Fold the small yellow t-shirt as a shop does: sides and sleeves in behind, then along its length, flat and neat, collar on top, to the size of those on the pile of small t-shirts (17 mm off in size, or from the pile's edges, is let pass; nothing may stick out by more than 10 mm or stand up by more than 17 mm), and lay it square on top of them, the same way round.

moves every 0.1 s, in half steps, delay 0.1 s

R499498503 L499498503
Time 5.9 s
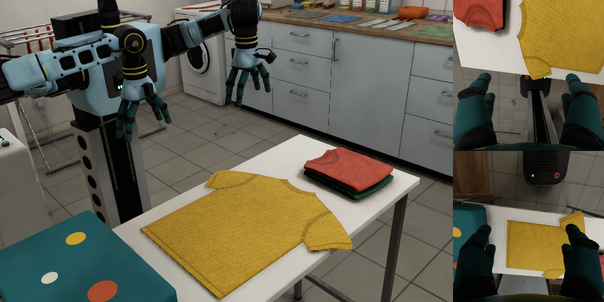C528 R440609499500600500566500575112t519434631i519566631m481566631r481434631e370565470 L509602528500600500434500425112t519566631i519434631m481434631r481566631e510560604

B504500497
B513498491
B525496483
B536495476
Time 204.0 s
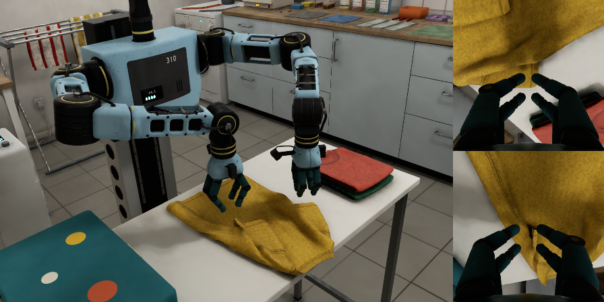C528 R491650468500600500590500543025t519479631i519520631m481521631r481479631e418580449 L542655485500600500490500600009t519512631i519487631m481488631r481513631e545583560

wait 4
L498498501
hold
hold
R501502502500494500500t500498500i500503500m500502500r500498500
R505502502502486499500
R508504503502478499500t500498500m500502500
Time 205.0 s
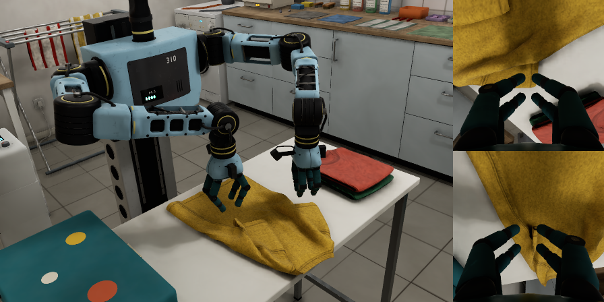C528 R491650468500600500590500545027t519478631i519521631m481521631r481478631e418580449 L542655485500600500490500600009t519512631i519487631m481488631r481513631e545583560

R510504502502472499500
R511506503499470498500e512498505
R511506503499466498500 Le497496495
R513506503500464500500
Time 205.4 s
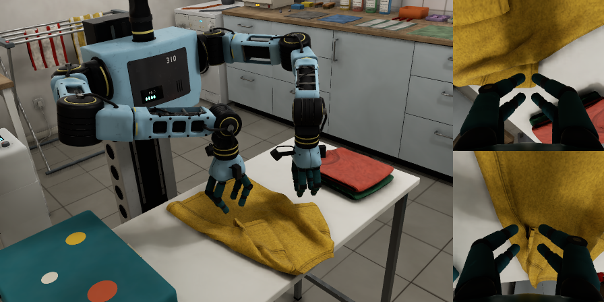C528 R493651469500600500582500558030t519477631i519523631m481523631r481477631e420581450 L542655484500600500490500600009t519512631i519487631m481488631r481513631e545583560

R513506503500460500500
R515508503502458499500
R515510503502456499500
R517510503502454499500
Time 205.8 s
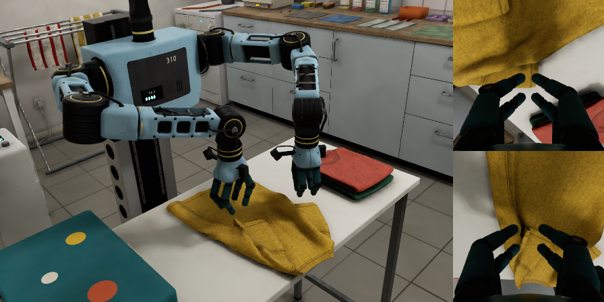C528 R495652469500600501567499575030t519477631i519523631m481523631r481477631e422581451 L542655484500600500490500600009t519512631i519487631m481488631r481513631e545582559

R515510503502452499500
R517508503499452498500
R518508504499452498500
R517510503499452498500
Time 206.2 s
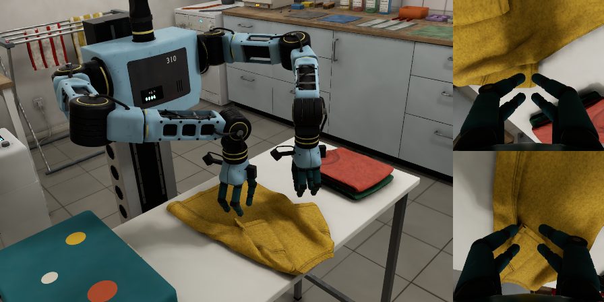C528 R498654469500600502544499590030t519477631i519523631m481523631r481477631e425583452 L542655484500600500490500600009t519512631i519487631m481488631r481513631e545582559

R516510505502452499500
R515508503502452499500
R515508503502454499500
R515508503502456499500
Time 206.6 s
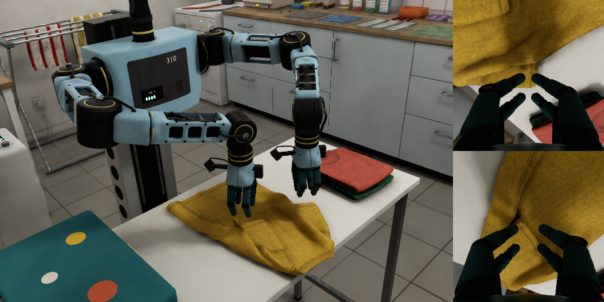C528 R501655470500600502519498598030t519477631i519523631m481523631r481477631e428585454 L542655485500600500490500600009t519512631i519487631m481488631r481513631e545582559

R514508502500458500500
R514508502499460498500e522502511 L499504503
R513506503499462498500 L502512504
R513506503501466497500 L504522503
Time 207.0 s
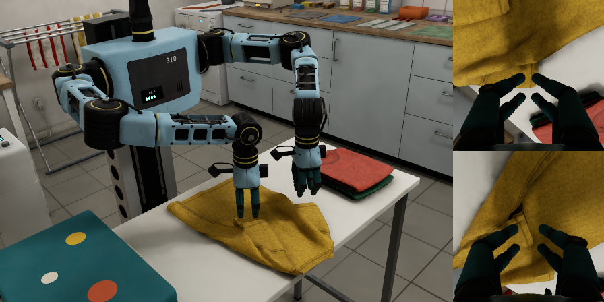C528 R504657470499600503492497600030t519477631i519523631m481523631r481477631e431586455 L542655485500600500490500600009t519512631i519487631m481488631r481513631e545583559

R511504503502468499500 L504526503
R508506503502472499500 L504526503
R507506501500476500500 L502524504
R505508502499484498500 L502520504
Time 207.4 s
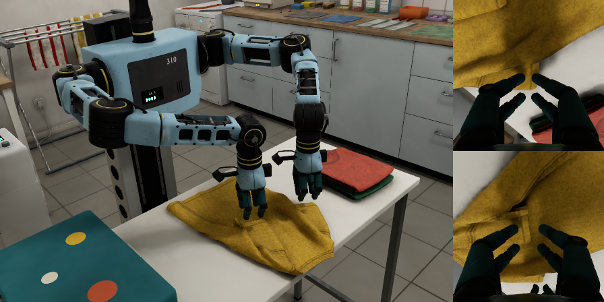C528 R506658470499600503477496597030t519477631i519523631m481523631r481477631e432587456 L543659485500600500490500600009t519512631i519487631m481488631r481513631e545585559

R501514502 L501518502
R499520503 L498516501
R498526501 L498520501
R498528501 L498522501
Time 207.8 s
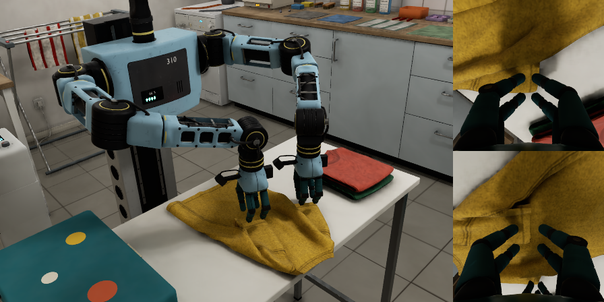C528 R507661470499600503472497596030t519477631i519523631m481523631r481477631e433589457 L544662485500600500490500600009t519512631i519487631m481488631r481513631e545586559

R497528499 L498522501
R498526501 L498518501e495506489
R496522502500500500500 L496516502
R496514502
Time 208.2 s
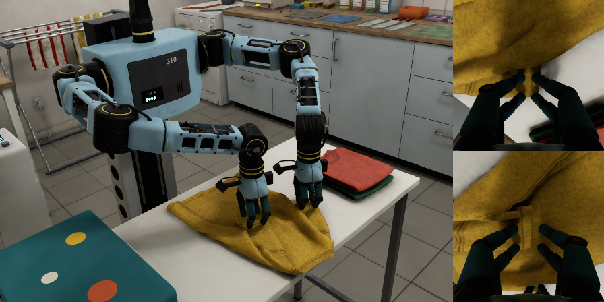C528 R507666470499600503472497596030t519477631i519523631m481523631r481477631e434591458 L544666485500600500490500600009t519512631i519487631m481488631r481513631e544588558

hold
hold
L498500501
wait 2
L505500504500504500500
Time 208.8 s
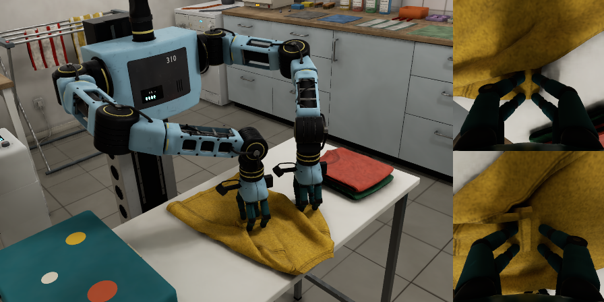C528 R506666470499600503472497596030t519477631i519523631m481523631r481477631e434591458 L544667485500600500490500600009t519512631i519487631m481488631r481513631e544588558

Rr500499500 L513500507500508500500
L521500510500512500500
L524500512500514500500
L529500512500516500500
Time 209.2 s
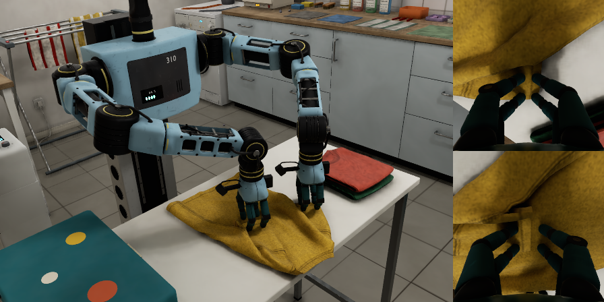C528 R506666470499600503472497596030t519477631i519523631m481523631r481477631e434591458 L546667486500600500496500600009t519512631i519487631m481488631r481512631e545588559

L530500511500518500500
L534500510500520500500
L536498509499520498500r500501500
Rt500499501 L538498508499522498500m500499500
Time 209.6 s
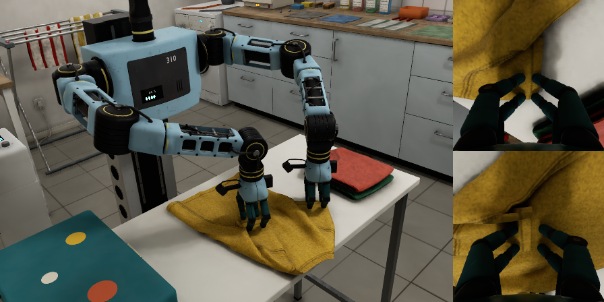C528 R506666470499600503472497596030t519477631i519523631m481523631r481477631e434591458 L552667488500600500506500600009t519512631i519487631m481488631r481512631e546589561

L538500505499522498500
L535500502500522500500
L534500501500522500500
L533500499500520500500
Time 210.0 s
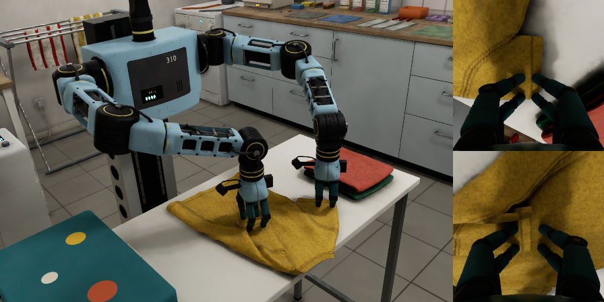C528 R506666470499600503472497596031t519477632i519523631m481523631r481477631e434591458 L558667488500600500519500598009t519512631i519487631m481487631r481513631e546589561

L532500497499520498500
Rt500500499 L529500494499518498500
L524498494499518498500
L521498494500516500500
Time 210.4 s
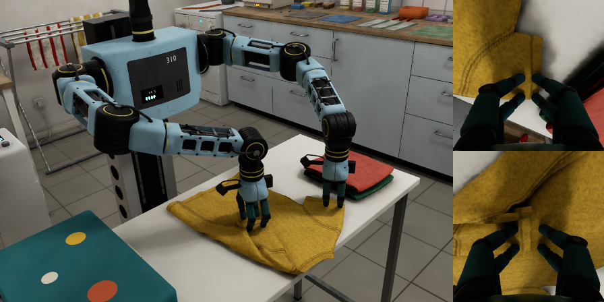C528 R506666470499600503472497596030t519477631i519523631m481523631r481477631e434591458 L563667487500600500529500596009t519512631i519487631m481487631r481513631e545590559

L518500495500512500500
L512500496500508500500
Lr500500501
Lt500501501
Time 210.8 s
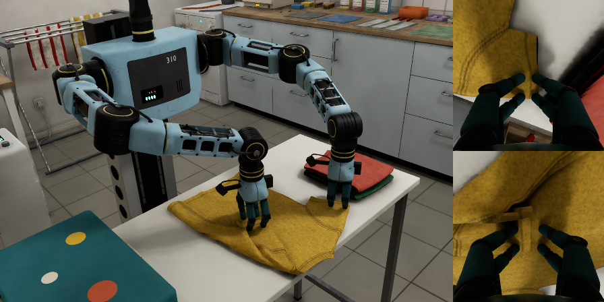C528 R506666470499600503472497596030t519477631i519523631m481523631r481477631e434591458 L566667487499600500535500594009t519512631i519487631m481487631r481513631e544591557

hold
Rt500500501
Lr500501500
R499500498t500504500i500495500m500494500r500505500
R501500493t500506500 Lt500501500
R502500490
R502500490t500505500i500495500m500494500r500505500
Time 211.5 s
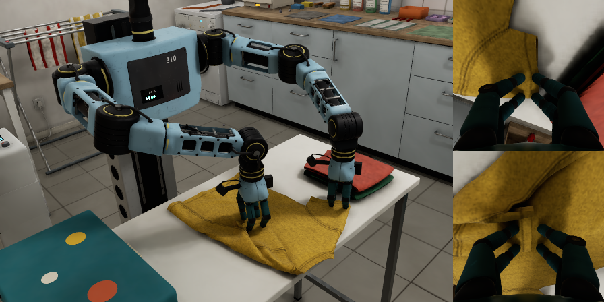C528 R507666470499600503472497596023t519481631i519520631m481518631r481480631e434591458 L566667487500600500535500594009t519513631i519487631m481487631r481513631e544591557

R502500490t500505500i500495500m500494500r500504500
R500500491t500505500i500495500m500494500r500504500
R500500491t500505500i500495500m500494500r500504501
R501500493t500505500i500495500m500494500r500504501
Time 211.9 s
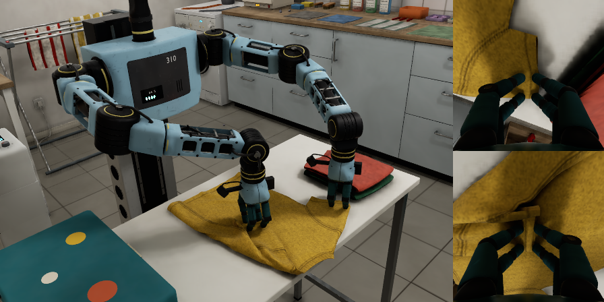C528 R507666468499600503472497596010t519487631i519514631m481512631r481486631e434591458 L566667487500600500535500594009t519513631i519487631m481487631r481513631e544591557

Rt500505500i500495500m500494500r500504501 Lt499501500
Rt500505500i500495500m500494500r500505500
Rt500505500i500495500m500494499r500505500
R497500499t500505500i500495500m500493499r500506500
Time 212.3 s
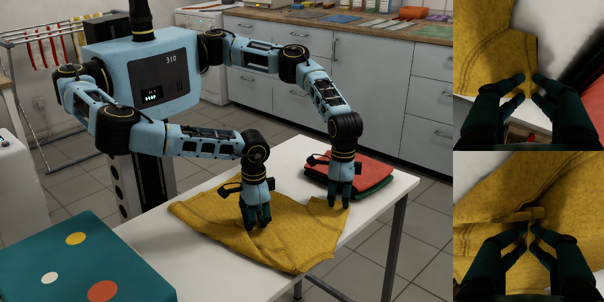C528 R507666467499600503472497596001t519492631i519510631m481508632r481490631e434592458 L566667487500600500535500594009t518513631i519487631m481487631r481513631e544591557

Rt500506500i500494500m500493499r500506500
Rt500507499i500493499m500497499r500502499
Rt500504498i500495498m500494497r500505498 Lt501500500
R498502501t500517491i500476487m500474486r500525487
Rt500528482i500460471m500460470r500540472
Rt500535473i500453457m500452455r500547457
hold
Rt500534474i500454458
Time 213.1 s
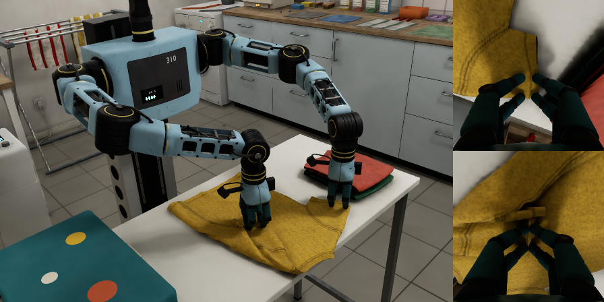C528 R507666467499600503472497596000t518496631i519509632m481507633r481491632e434591458 L566667487500600500535500594009t519513631i519487631m481487631r481513631e544591557

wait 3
Rt501532476
hold
R497496499t501530478i500453457
R499490498
R499482494
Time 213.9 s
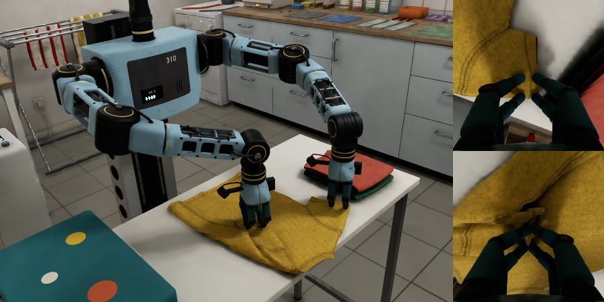C528 R507666467499600503472497596000t518498630i519509633m481507633r481491632e434591458 L566667487500600500535500594009t519513631i519487631m481487631r481513631e544591557

R501474493
R502470490
R502466490
R501468488 Lt499500500
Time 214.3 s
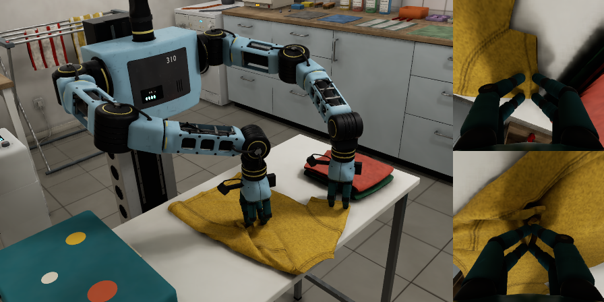C528 R508662465499600503472497596000t518498630i519509633m481507633r481491632e434590458 L566667487500600500535500594009t519513631i519487631m481487631r481513631e544591557

R500472491
R500480491 Lr500501500
hold
R499494498
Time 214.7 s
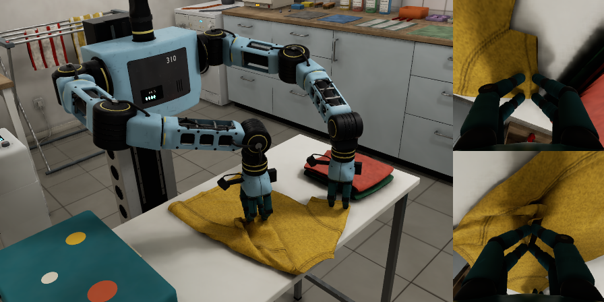C528 R508658464499600503472497596000t518498630i519509633m481507633r481491632e433588457 L566667487500600500535500594009t518513631i519487631m481487631r481513631e544591557

hold
Lt501500500
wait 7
Lt500500501
R497494499500502500500
R498486496500508500500
R498476492500514500500
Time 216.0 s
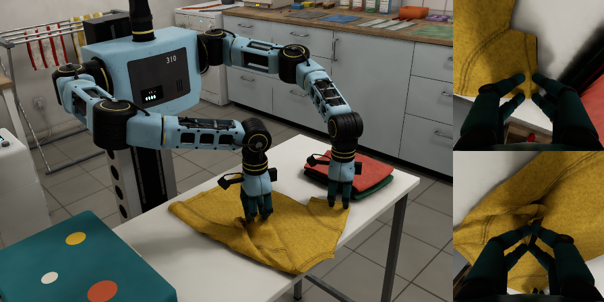C528 R508658464499600503472497596000t518498630i519509633m481507633r481491632e433588457 L566667487500600500535500594009t519512632i519487631m481487631r481513631e544591557

R498470487500520500500
R498466483498524501500e502478499 Lr500500501
R498462479498526501500 Lt500501500e496494493
R498460474498530501500
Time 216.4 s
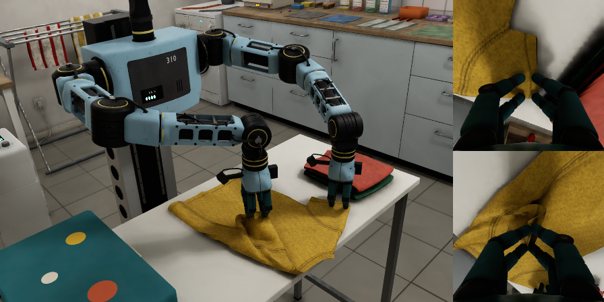C528 R508653461499600503483497598000t518498630i519509633m481507633r481491632e433585457 L566667487500600500535500594009t519512632i519487631m481487631r481513631e544591557

R496458471498532501500
R494460467497534499500 Lt499501499
R493460465497534499500
R492460462497534499500 Lr500501500
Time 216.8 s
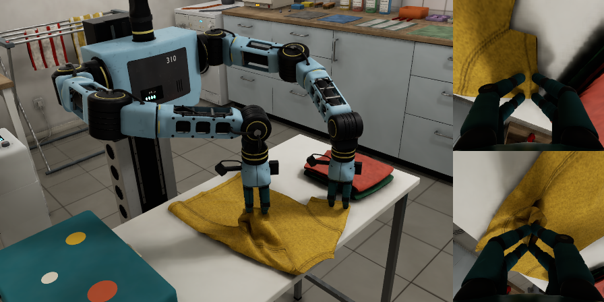C528 R508646456500600502501498600000t518498630i519509633m481506633r481491632e432581456 L566667487500600500535500594009t518513631i519487631m481487631r481512632e544590557

R489462456500536500500
R488466454500536500500t500530478 Lt501500501
R487470453498536501500
R487474453498534501500 Lr500501500
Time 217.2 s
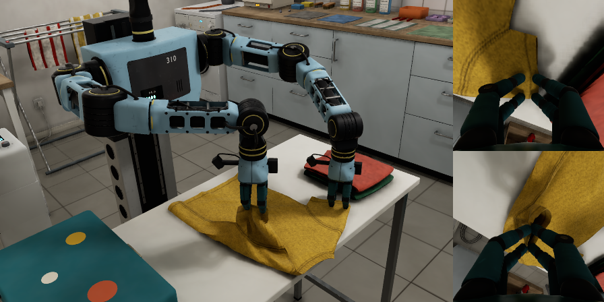C528 R507640449500600502520498598000t518498630i519509633m481506633r481491632e430579455 L566667487500600500535500594010t518513631i519487631m481487631r481513631e544590557

R487476453498532501500
R485480454498530501500
R486482455497528499500
R486486460497524499500
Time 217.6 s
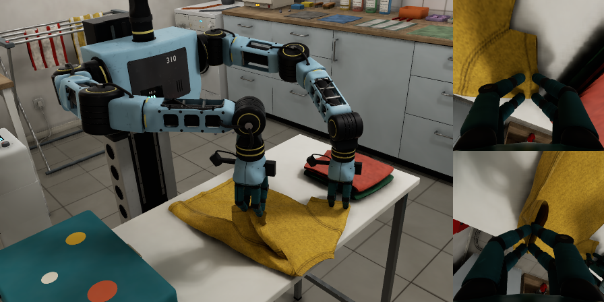C528 R505637441500600501538499593000t518498630i519510633m481506633r481491632e429578455 L566667487500600500535500594009t519513631i519487631m481487631r481513631e544590557

R488488463497522499500
R488492472498516501500
hold
hold
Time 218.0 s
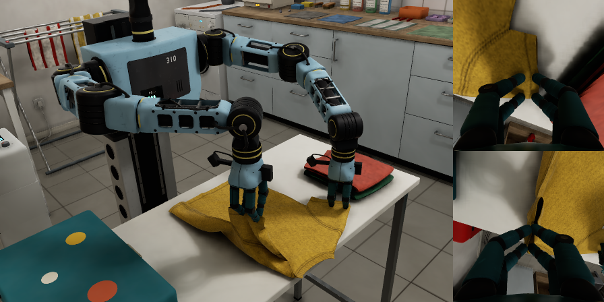C528 R503635435500600500548500588000t518499630i519510633m481506633r481491632e429578454 L566667487500600500535500594009t519513631i519487631m481487631r481513631e544590557

R497498499
hold
Lt500500499
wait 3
Lt500500501
Lt500499500i500505499m500504499r500496499
Lt500494498i500512496m500511496r500489496
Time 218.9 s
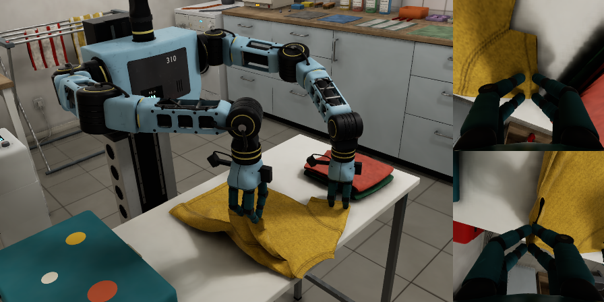C528 R503635435500600500549501587000t518499629i519510633m481506632r481491632e429578455 L566667487500600500535500594007t519512631i519489631m481488631r481512631e544590557

Lt500490496i500517493m500516493r500483493
Lt500493497i500512495m500512495r500488495
Lt500497499i500504498m500505498r500495498
Lt500499501i500501500m500502500r500498500
Lt500500501i500499500m500501500r500499500
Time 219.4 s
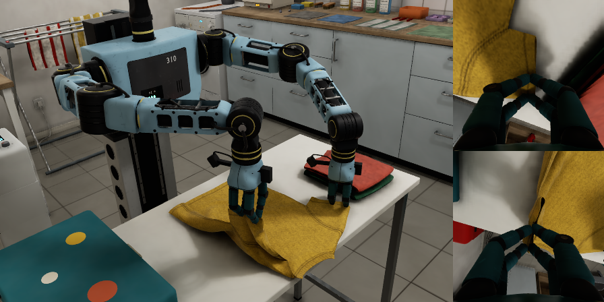C528 R503635435500600500549500587000t518499629i519510633m481506633r481492632e429578455 L566667487500600500535500594000t519508629i519496629m481494629r481506629e544590557

Lt500501501i500499501m500500501r500500501
hold
Rr500547458
Li500500501m500500501r500501500
